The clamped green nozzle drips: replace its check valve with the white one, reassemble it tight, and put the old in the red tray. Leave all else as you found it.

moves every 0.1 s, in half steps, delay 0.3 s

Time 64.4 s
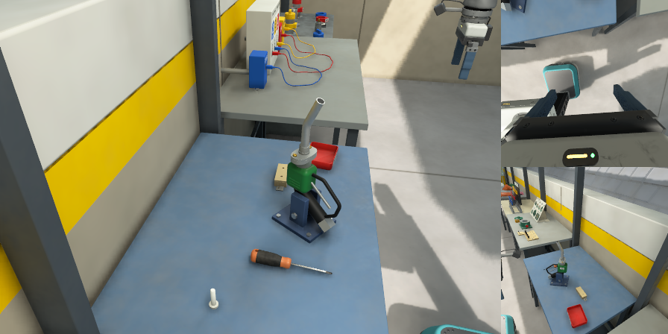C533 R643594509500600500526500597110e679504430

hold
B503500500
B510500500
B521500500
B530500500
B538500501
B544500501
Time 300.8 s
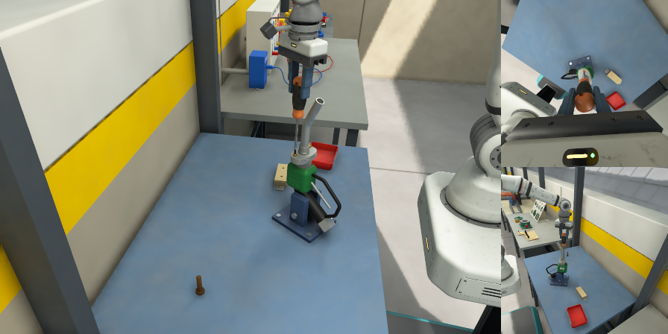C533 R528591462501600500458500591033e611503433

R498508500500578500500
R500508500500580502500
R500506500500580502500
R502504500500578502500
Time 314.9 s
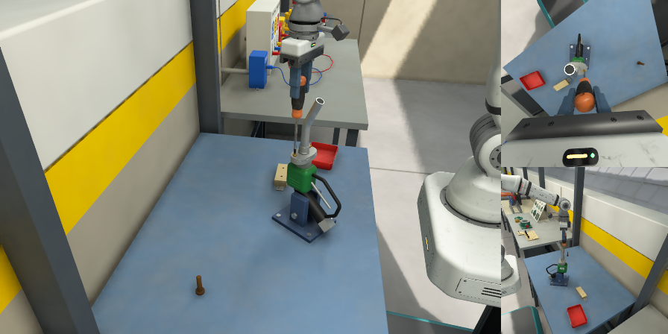C533 R528591462500600500442500419033e612503432

R500504500
R500510500500502500500
R500512500500516500500
R502512500500532502500
R502512500500552502500
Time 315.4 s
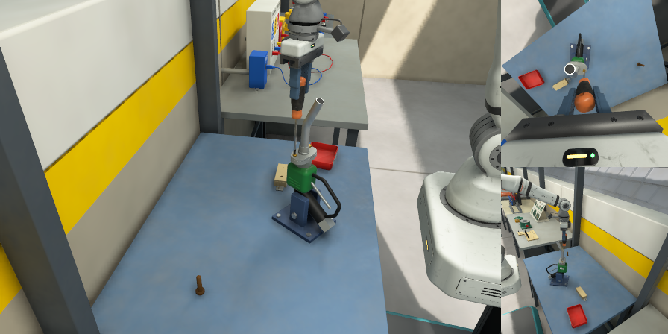C533 R528592462501600500441500419033e611503433

R498510500500568500500
R499508498500578500500
R498508501498580500500
R498508501498580500500
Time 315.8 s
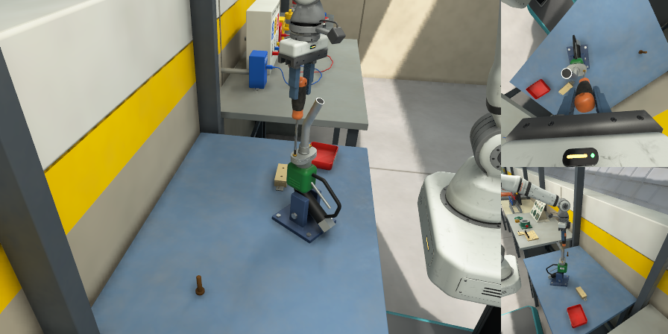C533 R529592462500600500418500443033e612503432

R498506501498578500500
R498508500500578500500
R498508500500580500500
R498508500500580500500
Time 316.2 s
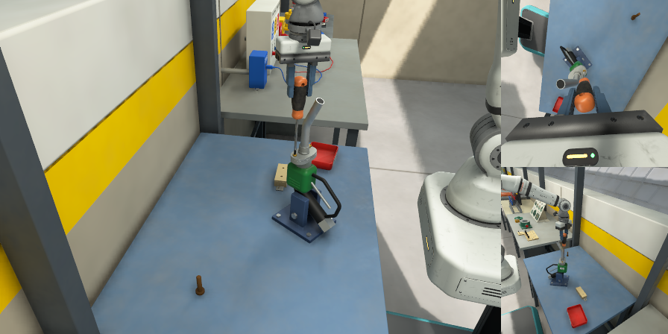C533 R528592462501600500400501495033e611503433

R498508500500578500500
R502508500500578502500
R500508500500580502500
R498508500500580500500
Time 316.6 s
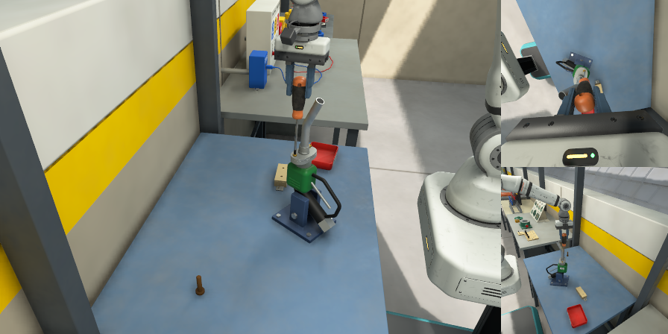C533 R528592462501600500413501549033e611504433

R498508501498578500500
R501508502498578501500
R500508500500580502500
R498508500500580500500
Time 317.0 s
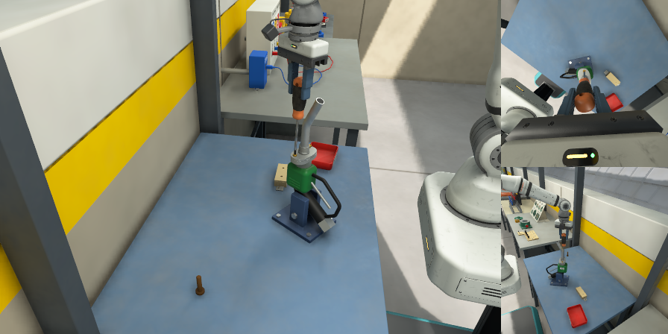C533 R528592462501600500452500588033e611504433

R498508500500578500500
R501508502498578501500
R502508500500580502500
R498508500500580500500
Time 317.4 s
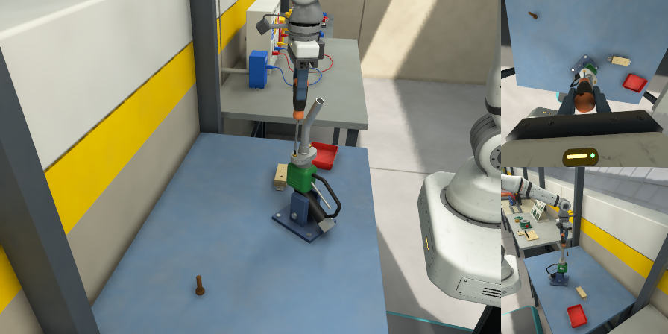C533 R528592462501600500506500600033e611504433

R498508500500578500500
R497508503498578500500
R502508500500580502500
R502506500500580502500
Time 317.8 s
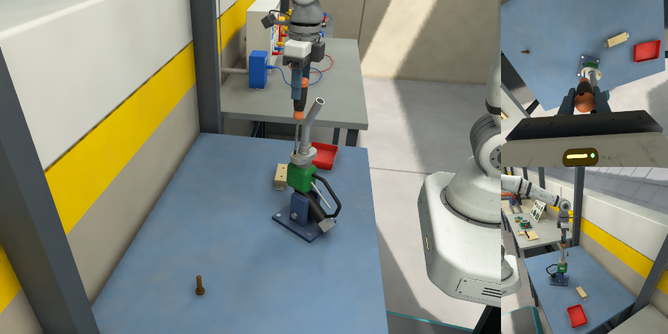C533 R528592462501600500558499582033e611503433

R498508500500580500500
R498508500500580500500
R498506500500578500500
R502506500500578502500
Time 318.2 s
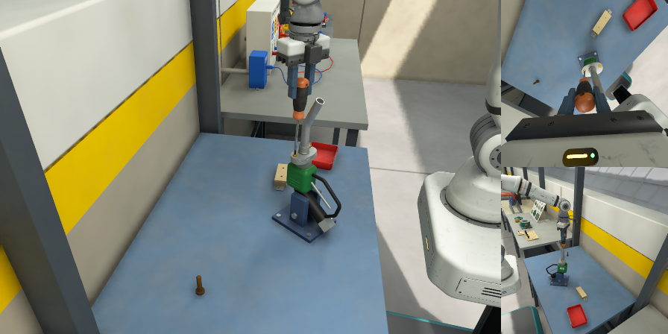C533 R529592462500600500592500538033e611504433

R502506500500578502500
R498506500500580500500
R498506500500580500500
R498508500500578500500
